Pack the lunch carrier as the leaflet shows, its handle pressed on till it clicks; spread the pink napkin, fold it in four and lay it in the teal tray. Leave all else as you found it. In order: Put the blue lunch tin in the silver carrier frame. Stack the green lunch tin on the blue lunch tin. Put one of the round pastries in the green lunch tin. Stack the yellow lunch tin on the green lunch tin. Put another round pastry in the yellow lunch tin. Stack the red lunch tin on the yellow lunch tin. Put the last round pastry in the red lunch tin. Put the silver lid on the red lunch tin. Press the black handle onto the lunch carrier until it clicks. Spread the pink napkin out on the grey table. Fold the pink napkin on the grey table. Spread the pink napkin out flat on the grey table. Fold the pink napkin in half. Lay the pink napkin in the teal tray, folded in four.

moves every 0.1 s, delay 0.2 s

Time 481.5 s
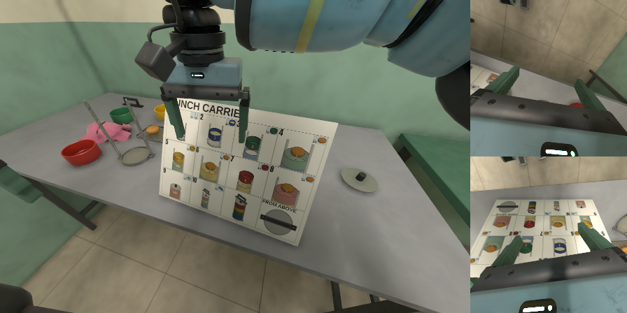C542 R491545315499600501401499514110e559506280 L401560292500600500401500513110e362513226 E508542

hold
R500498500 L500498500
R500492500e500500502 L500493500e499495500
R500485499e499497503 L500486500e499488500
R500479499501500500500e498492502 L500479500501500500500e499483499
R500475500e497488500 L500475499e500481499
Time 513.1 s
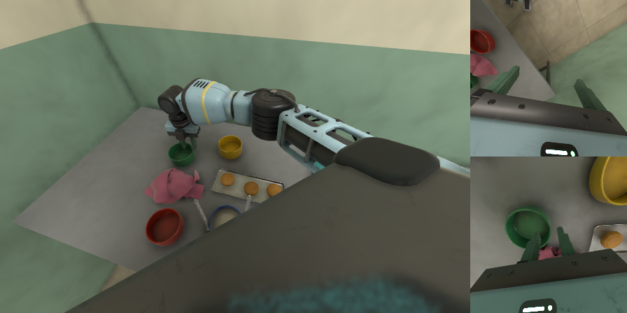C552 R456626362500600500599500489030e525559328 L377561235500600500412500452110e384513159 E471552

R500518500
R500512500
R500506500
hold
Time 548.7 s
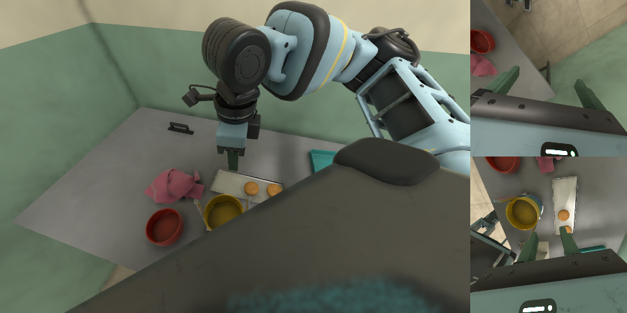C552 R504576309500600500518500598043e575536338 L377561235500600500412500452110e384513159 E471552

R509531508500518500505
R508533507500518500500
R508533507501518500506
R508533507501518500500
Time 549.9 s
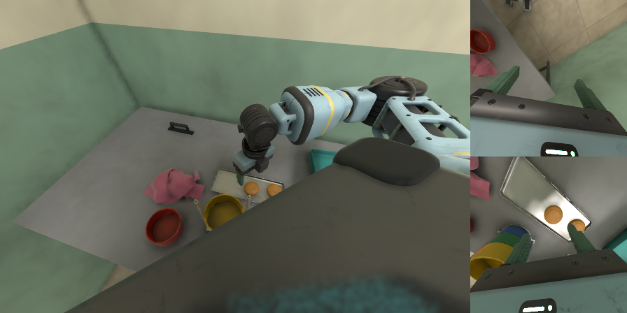C552 R517616320500600500584500555075e592555333 L377561235500600500412500452110e384513159 E471552

R502511502500506500500
R501505501500503500500
R501503500
R500501500500501500500
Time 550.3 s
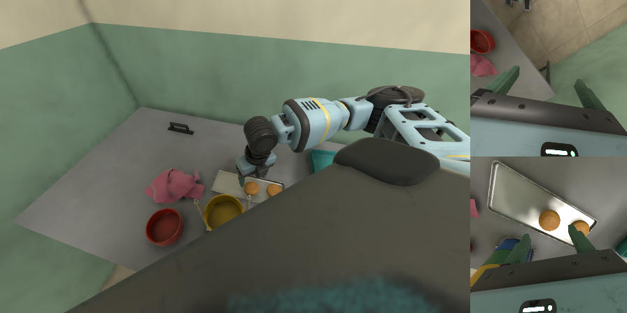C552 R519624322500600500591500541075e594559332 L377561235500600500412500452110e384513159 E471552

R500500500
hold
hold
R500500500
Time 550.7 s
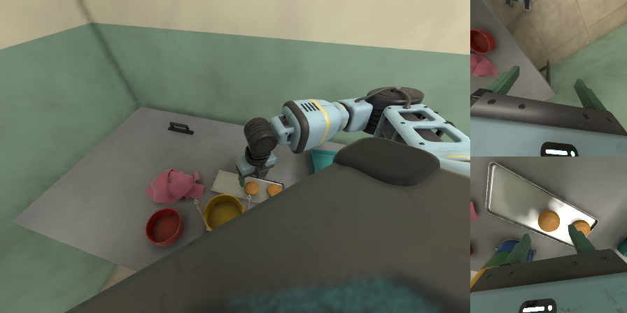C552 R519625323500600500592500539075e594559331 L377561235500600500412500452110e384513159 E471552

R500501500500499500497
R500506500
R500513500
R500522501500500500497
R501528501
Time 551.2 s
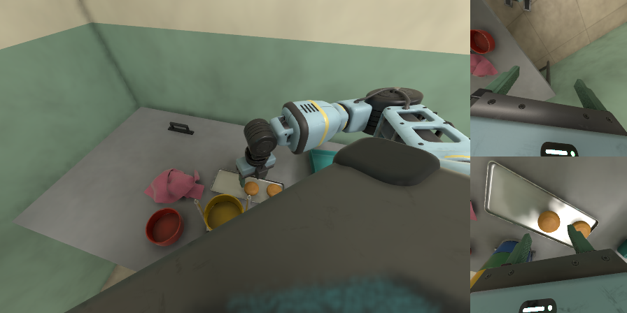C552 R519627323500600500592500540072e594559331 L377561235500600500412500452110e384513159 E471552

R501527500
R500523500e497506500
R500518500
R499511501
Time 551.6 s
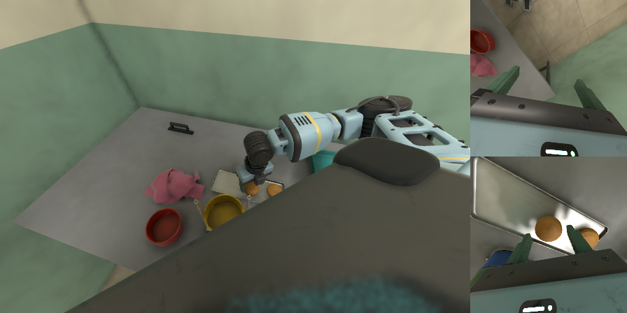C552 R519638323501600500592499540069e593564331 L377561235500600500412500452110e384513159 E471552

R500506500
hold
hold
R500500500500500500497
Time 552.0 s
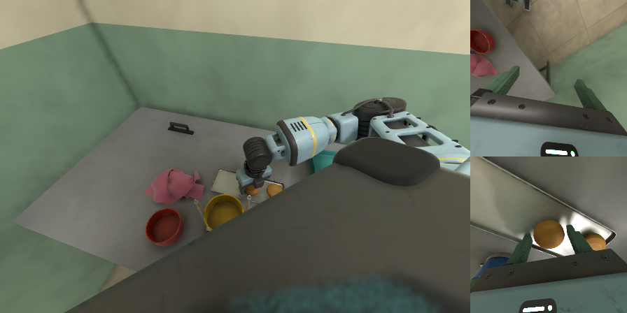C552 R519642323501600500592499540069e592566331 L377561235500600500412500452110e384513159 E471552

R500500500500500500496
hold
R500500500500500500497
hold
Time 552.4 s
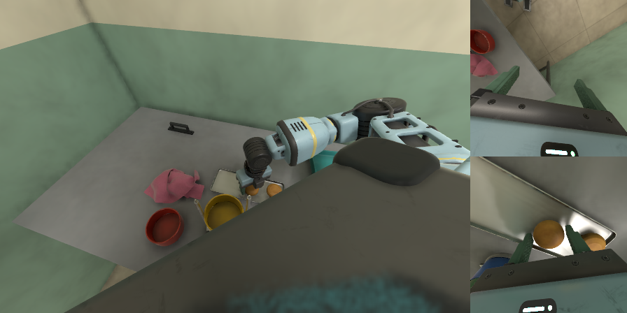C552 R519642323500600500592499540065e592566331 L377561235500600500412500452110e384513159 E471552

R500500500500500500497
hold
R500499500500500500497
hold
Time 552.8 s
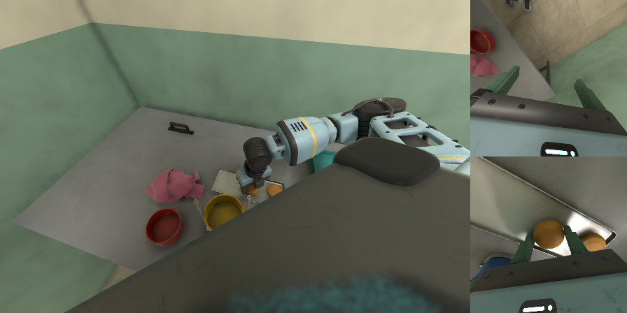C552 R519642323501600500592499540059e592566331 L377561235500600500412500452110e384513159 E471552

R500500500
hold
R500500500500500500497
R500500500500500500496
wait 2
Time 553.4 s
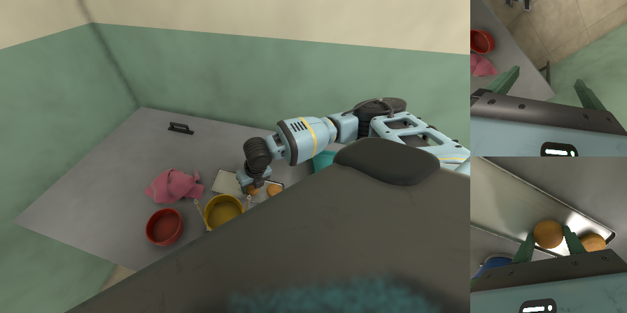C552 R519642323501600500592499540055e592566331 L377561235500600500412500452110e384513159 E471552

hold
hold
R500500500500500500497
R500500500500500500496
R500500500500500500509
R500500500500500500497
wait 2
R500500500500500500496
R500500500500500500509
R500500500500500500497
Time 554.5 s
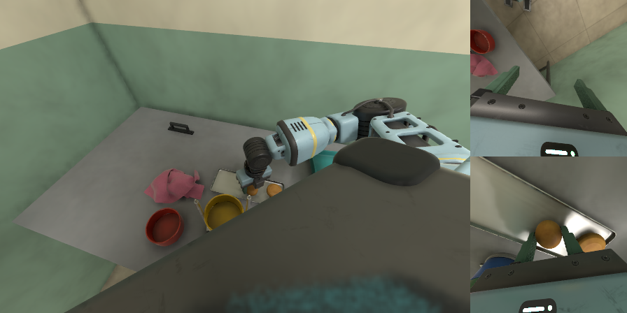C552 R519642323501600500592499540048e592566331 L377561235500600500412500452110e384513159 E471552

R500500500500500500509
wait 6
R499493499500499500500
R497484499
R492472499500498500500
R488463498500496500500
R482456496500494500500
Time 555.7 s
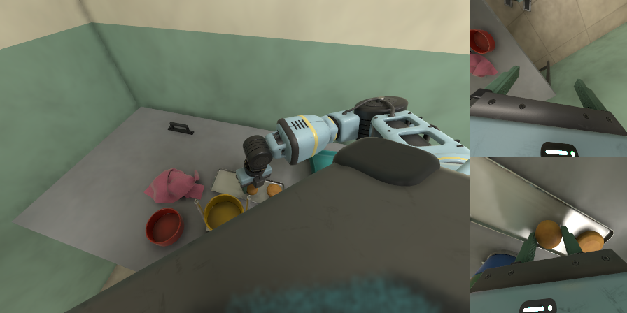C552 R518639323500600500591500541048e592565331 L377561235500600500412500452110e384513159 E471552

R478452495499493500500
R476451495499492500500
R476451495500492500500e474477510
R475451495500493500500e473475509
